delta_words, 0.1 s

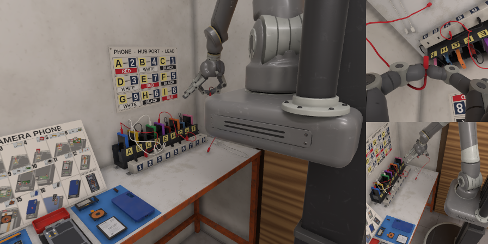R 122 170 1093, -7 93 37, -98 0 -17, 1, tips 0 -15 157, 30 126 156, 0 9 160, -30 106 171. Base. Camera 1267, -1 27 96, 100 4 0

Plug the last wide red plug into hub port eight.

R left 5 down 39 away 21 tipaway 4 ccw 3 tipleft 1 close 1t500513492i500499501m500480486r500506496 B500500500
